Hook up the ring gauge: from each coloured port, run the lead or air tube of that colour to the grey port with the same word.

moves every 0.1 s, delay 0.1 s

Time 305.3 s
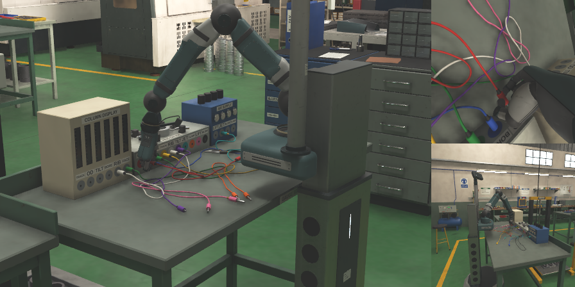C517 R444685801503581559463556426001t517533606i519554608m506545562e508558785

R491504507t502516492i505479482
R497501502t502513493i505480484
Rt501509496i504483487m500501499
Rt501505497i504485489
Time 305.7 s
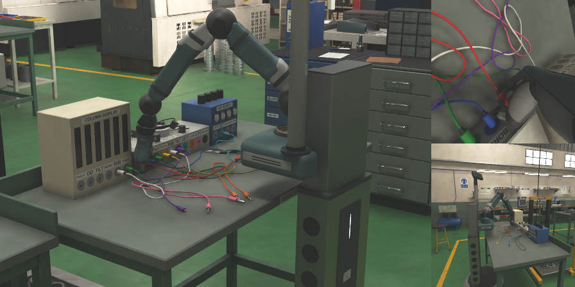C517 R441687803503580559463556426001t517533607i519554608m506545562e505562787

R500500500500500500500
Rt501506497m500499501
hold
R500499501500502501500
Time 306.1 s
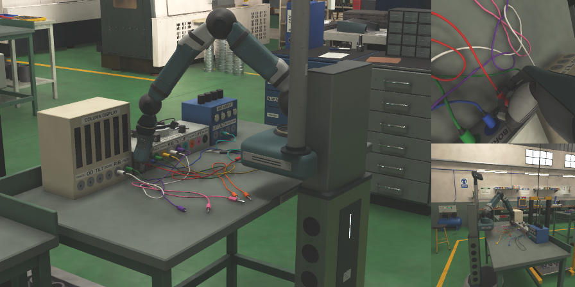C517 R441687803503580559463556426002t517532607i519554608m506545562e505562787

R498499502499504502500
R497500502499505502500
R497500502499505501500
R496500503500503501500
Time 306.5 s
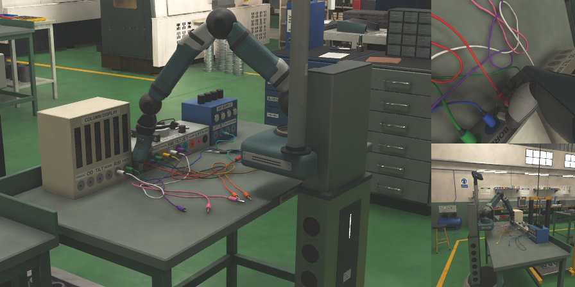C517 R440687804505581558458554428002t517532607i519554608m506545563e505562787

R496500503
R497500502
hold
R499499501t500509495i503485488
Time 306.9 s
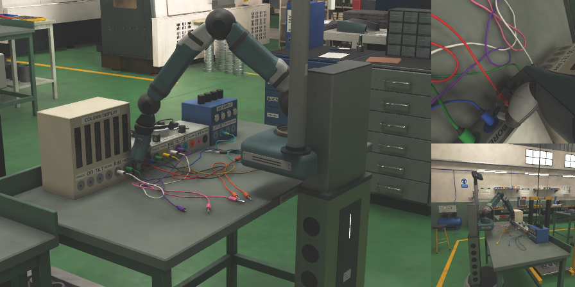C517 R439687805505581558456554428002t517532607i519554608m506545563e504563788

Rt500511494i504483486
Rt501515492i505480484
R500500501t502517490i505479481
Rt502519489i505477480
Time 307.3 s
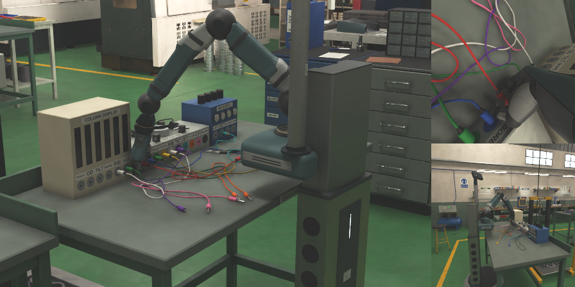C517 R439687805505581558456554428002t517533607i519554608m506545563e504563788

R498500502t503521487i506476478
R496499504500501501500
R493499506500502502500t503520488
R490498508
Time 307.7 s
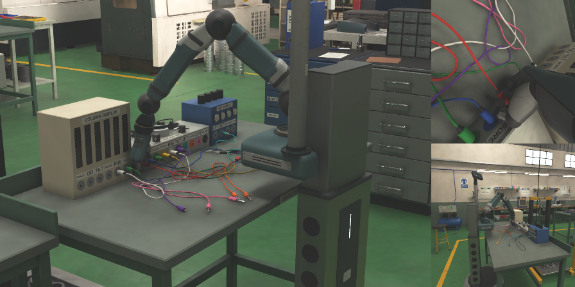C517 R438687806505581558455554429001t517534606i519554608m506545563e504563788

R490498508
R492498507t503521486i505477482
hold
hold
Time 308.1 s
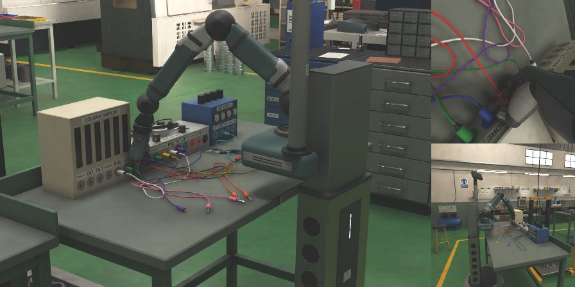C517 R437687806504581559455554429000t518534605i519555608m506545562e503564788

R496499503t502518489i504479485
R499499501500500500500t501508496i502490495
R500499500t500499500i500499500
R501500500t500497500i499501500
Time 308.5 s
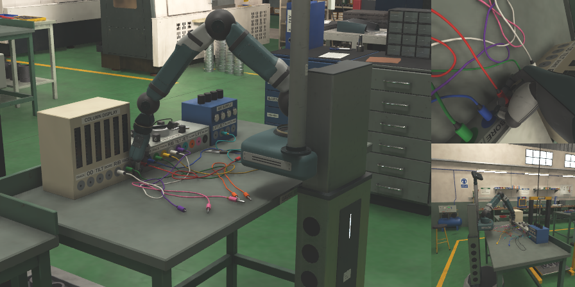C517 R437687806504581559455554429001t518535606i522556609m506545563e504563788

R501501499t500495500i497503499
R500500499t499490500i498510498m500498503
Rt499490500i498511498m500500506
R500500500500500500500t499497500i497507499m500499510
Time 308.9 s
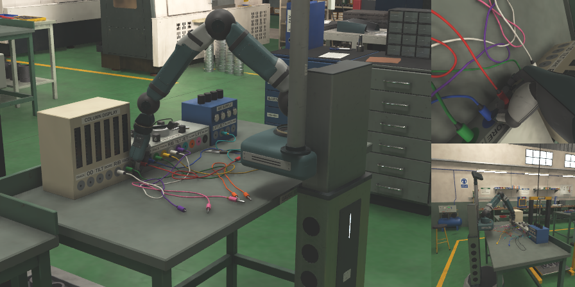C517 R437687806504581558455554429012t518527606i519563608m506544564e504563788

R500499499t500502500i499502500m500500508
R500491492
R503483485499501500500t500502501i499501501m500500502
R510475479i499502501
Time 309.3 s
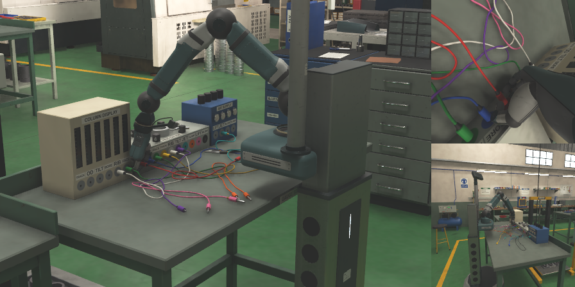C517 R438685805504581558455554428012t517527606i518564607m506544573e505562788

R515470476499501500500i499503501
R519474481i499500500
R518480487499500500500i500499500
R511489493i500499500
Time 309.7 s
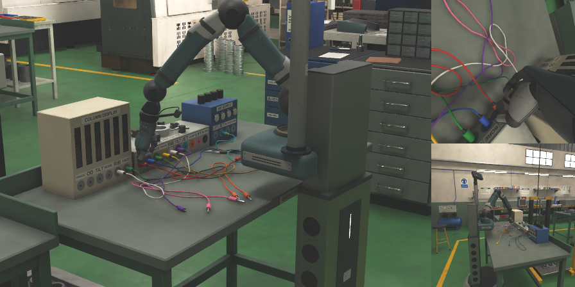C517 R445673796504582557454552428013t517527607i517567608m506543574e514554783

hold
R500500500
hold
hold
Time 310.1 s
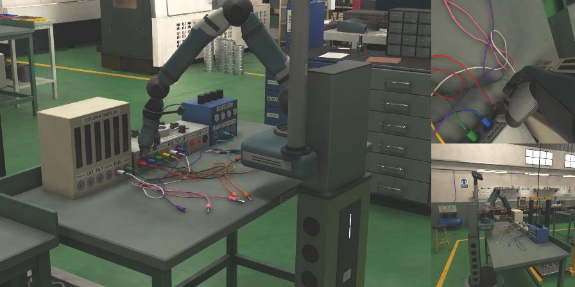C517 R446672795504582557455552428013t517527607i517567608m506543574e517551782

Rt500498504i499504506
Rt501488513i498516515
Rt501474517i498530516
Rt499467512i499532508
Rt499473504
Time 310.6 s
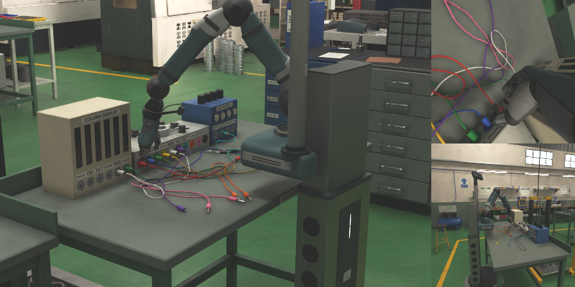C517 R446672795504582557455552428033t518515620i515584623m506543574e517551782

Rt498486499i501509498
Rt498494498
hold
Ri500501500
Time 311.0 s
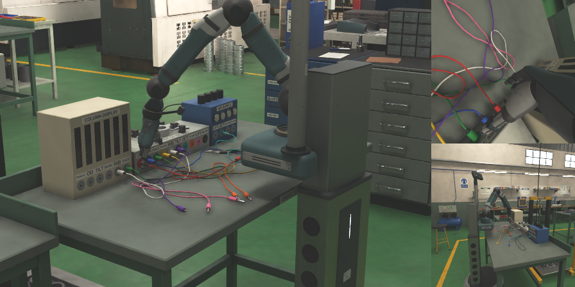C517 R446672795504582557455552428070t516489624i515605624m506543574e517551782

hold
Rt500502501i500498501
R506499507499504501500t500518502i500481502
R516500518499511502500i500482502
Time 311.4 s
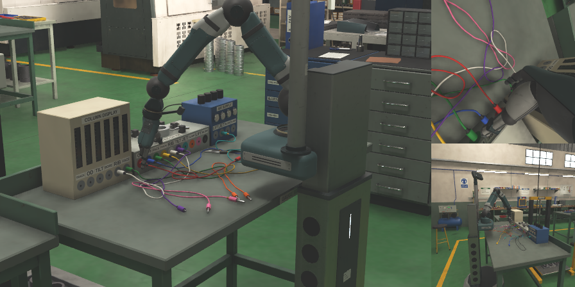C517 R446672795504582557454552428070t515489623i515604624m506543574e517551782

R527500527498517503500t500513500i500486500
R535500534497521504500t500509500i500489500
R539500537497524505500t500512500i500488500
R539500538497526505500t500514500i500488500
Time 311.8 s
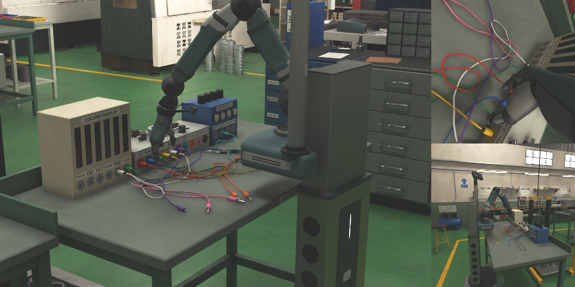C517 R459672807515585551434547442041t515508625i515583625m506543574e524548786

R538499539497528506500i500488500
R536500542497530507500t500509500i500488500
R534500544497531507500t500509500i500488500
R532500546497532507500t500510500i500494500
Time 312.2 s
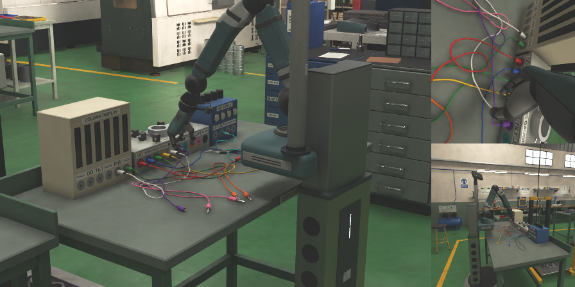C517 R475672822526589538411537474020t515521625i515568626m506543574e534544791

R530500548497532508500t500501500
R529500549498532508500t501512497i502486496m500500499
R531500550498532509500t500505500i500498500m500500501
R533500549498532509500t501513497i502489497m500500499
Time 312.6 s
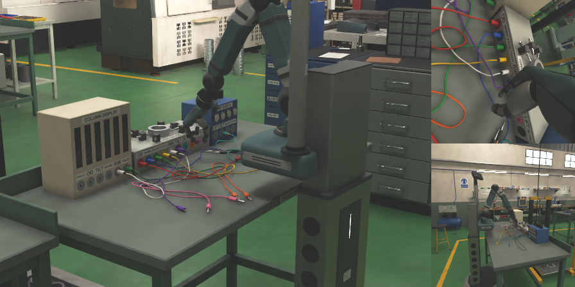C517 R488672841529594520405525518004t516531624i516557624m506543574e540543797

R535500547499532510500t499499501i499506502m500500501
R538500545499532510500
R542500543500531510500
R544500541500531510500
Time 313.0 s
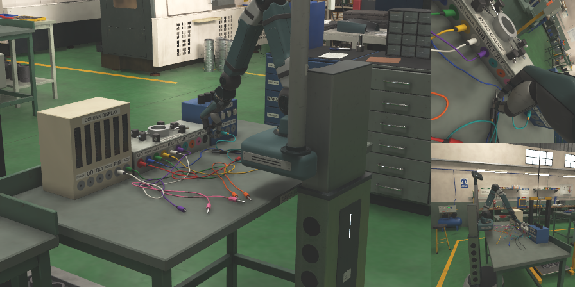C517 R502672859520598505421513560004t515533624i516560625m506543574e545543803

R546501538501530510500
R548501536501530510500
R549501534502529510500
R549501533502528510500
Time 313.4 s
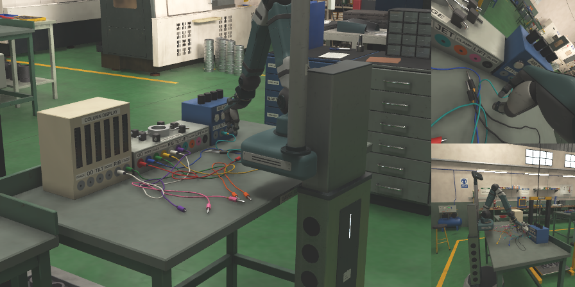C517 R520673874505600499455503589006t515532624i516562626m506543575e551543808

R548501534503527510500
R547501535503526510500
R547501536503524509500
R545501537503522508500
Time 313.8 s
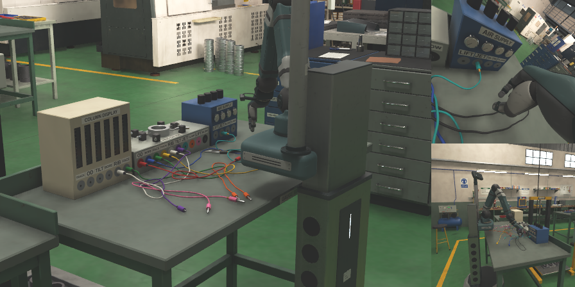C517 R538673888490599504493496600006t515532624i516562626m506543575e556545814

R543501537504521508500
R542501538504519508500
R543501537504518507500
R544501536504517507500
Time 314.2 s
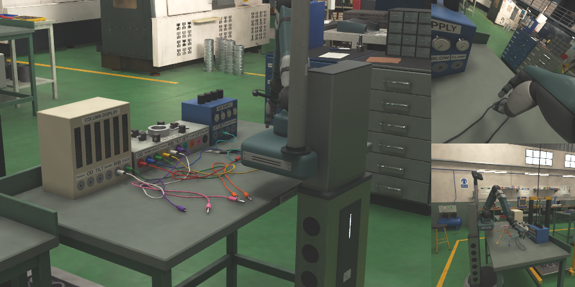C517 R555673904480597513524492597006t515532624i516562626m506543575e562549822

R540506531504515506500
R535515525503512505500
R524523517502508503500
R512527508
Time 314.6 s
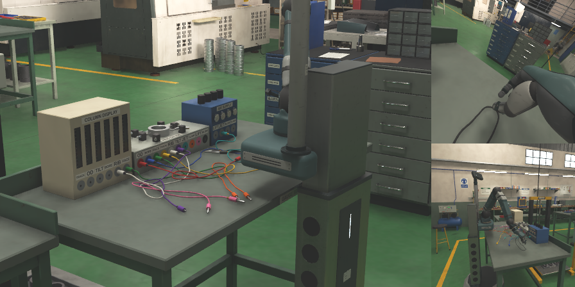C517 R570677916475594522544491589006t515532624i516562626m506543575e569555831

R505521502
R502510500
hold
hold
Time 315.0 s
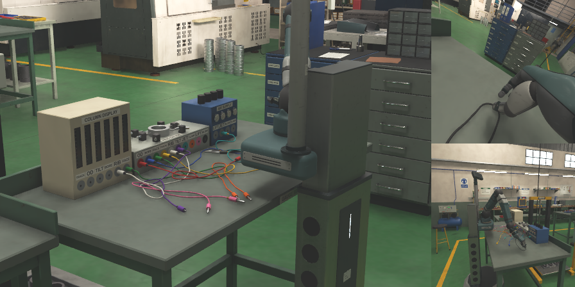C517 R572685917475594523545491589006t515532624i516562626m506543575e570561837

R500500500
R500504500
R500509501501500500500
R500511501
R499512501
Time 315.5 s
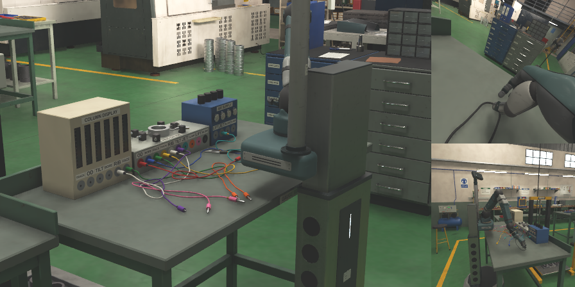C517 R572686917475594523545490589006t515532624i516562626m506543575e571562839

R499511501
R500510500
R500506500
hold
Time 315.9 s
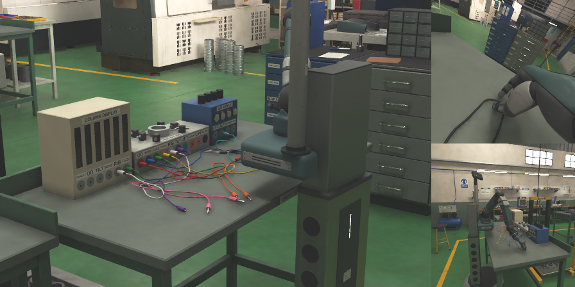C517 R572690917475594524545490589005t516533624i516562626m506543575e571565842

hold
Rt499504501i500494500
hold
Rt499504500i501493499
Rt499505500i501493500
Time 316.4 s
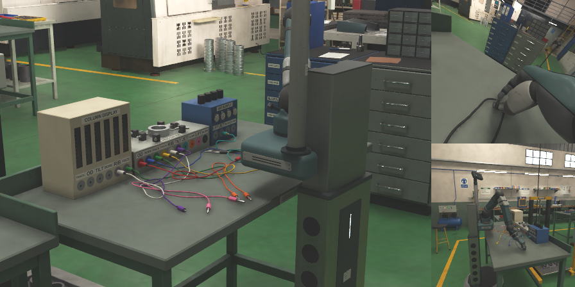C517 R571690917475594523545490589000t516536625i516558626m506543575e571565842

Rt499505500
Rt498504500i500496500
R501505501t498505500i501495499
Rt498506500i501494499
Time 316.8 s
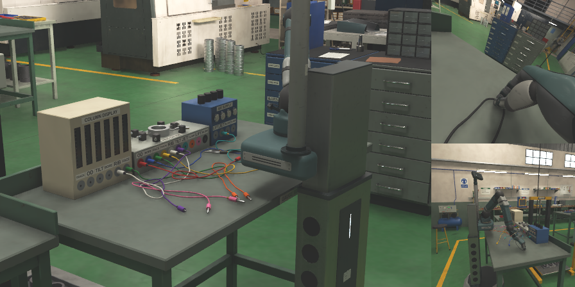C517 R571690917475594524545490589000t517541625i516553626m506543575e571565842

R501505501
Rt498504498
Rt499510496i502488496m500500498
Rt499516494i503483494m500500497
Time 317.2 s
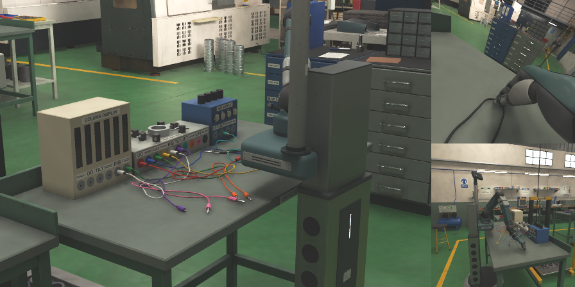C517 R572690917475594524545490589000t517542626i517553626m506543575e571565842

R503505501t499519493i503480492m500500497
R512505502500502500500m500500497
R521505502500504500500t499519493m500500497
R526505501500505500500m500500497
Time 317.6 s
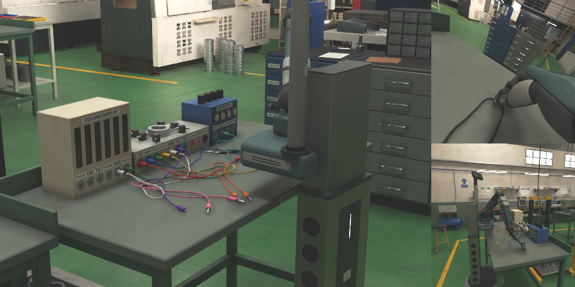C517 R573690918476594524546489588000t518542626i519551626m506544571e572565842

R528505501500506500500m500500497
R528505500499505500500m500500497
R528505499499505500500m500500497
R528505499500505500500m500500497
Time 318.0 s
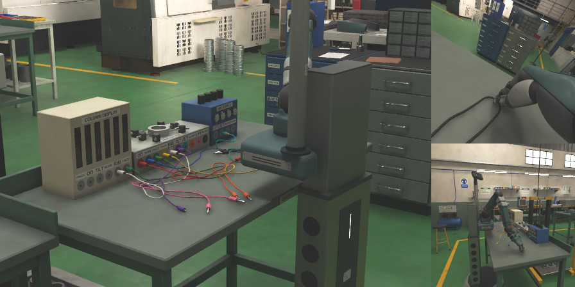C517 R584691919477594526553490584000t519542626i518551626m506544567e576566842

R528505498500505500500m500500497
R529505498499505499500m500501498
R528504497499505499500m500501498
R528504497500505500500m500501499
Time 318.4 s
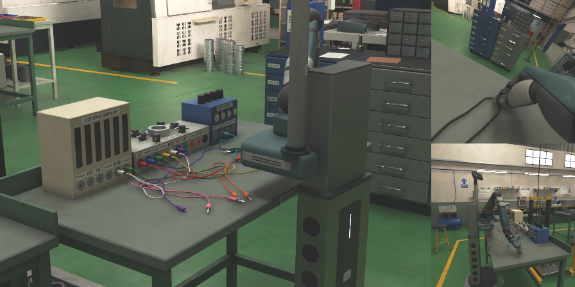C517 R595691918479594528559490580000t519542626i518551626m507544564e581567841

R528505496500505500500
R528505496499505499500
R528504495499505500500
R527505494500505500500
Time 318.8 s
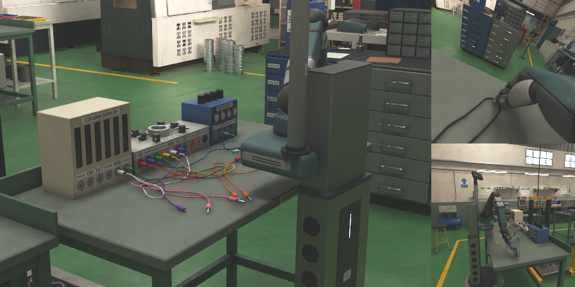C517 R606691917481594529565490575000t519542626i518551626m506545563e586567840

R528505494500505499500
R528504494499505499500
R528504493499505500500
R527504492499505500500
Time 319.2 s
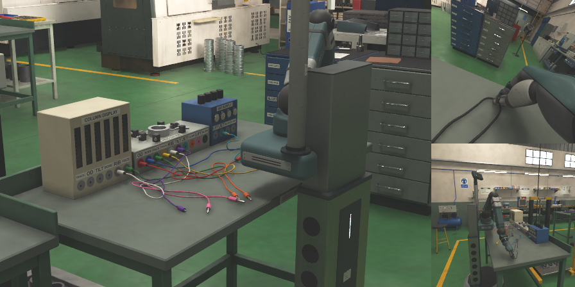C517 R616691915483594531571490570000t519542626i518551626m506545563e591568839

R526504492500505500500
R526504492500505499500
R523504492499504499500
R514504495
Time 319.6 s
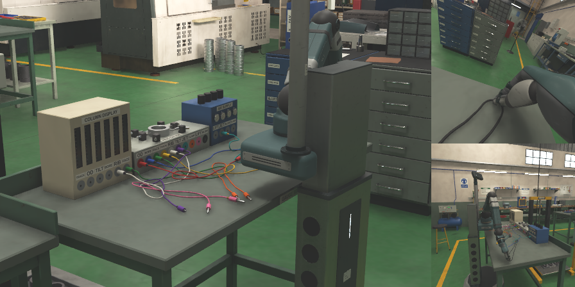C517 R627691913486594532576490565000t519542626i518551626m506545563e595568837

hold
hold
R502505498
hold
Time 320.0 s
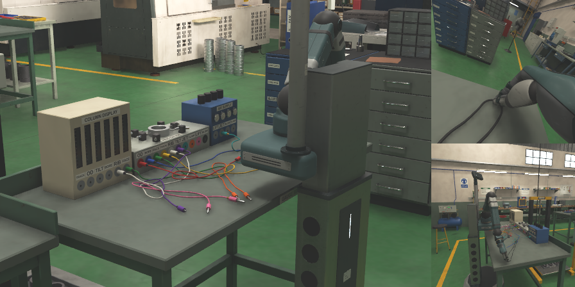C517 R630691912486594532577490564000t519542626i518551626m506545563e596569837

R501504499500500500500t497518493i501483493
R500501500t497508496i500492496m500499504
R500499500500500500500t496495499i498505500m500499509
R500499500t497489499i497514501m500500508
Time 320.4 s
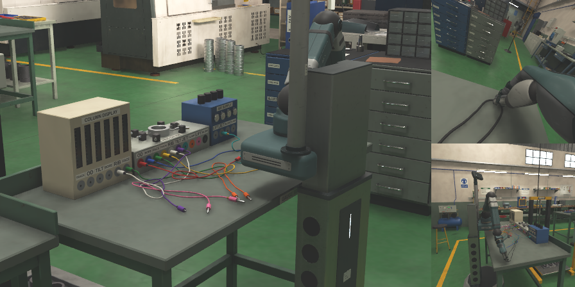C517 R630690912486594532577489563000t518542626i519551626m506545564e596568837

R500495499t498490499i498516501m500500506
R500485500t499493499i498510499m500500504
R500477500
R500474500t500499500
